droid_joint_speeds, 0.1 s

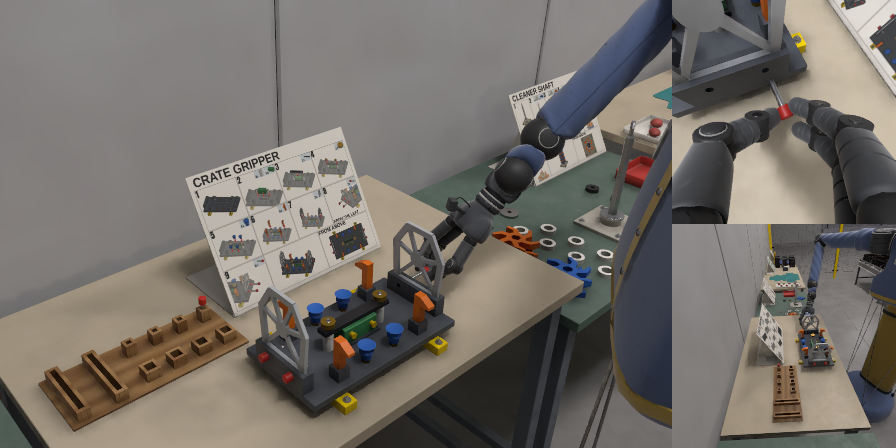R joints 87 93 -139 124 -4 -11 153, 485 -465 60, 52 36 -78, 56 -83 -1, 9, tips 0 -15 177, 15 14 179, -15 20 178. Torso joints 906. Base. Camera 273 826 919, 27 -82 -50, -95 -32 1

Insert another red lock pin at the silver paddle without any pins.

[-0.01, -0.03, 0.00, 0.02, 0.01, -0.03, 0.02, 1.00, 0.000, 0.000, 0.000, 0.000, 0.000, 0.000, 0.000, 0.000, 0.000, 0.000, 0.000, 0.000, 0.00]
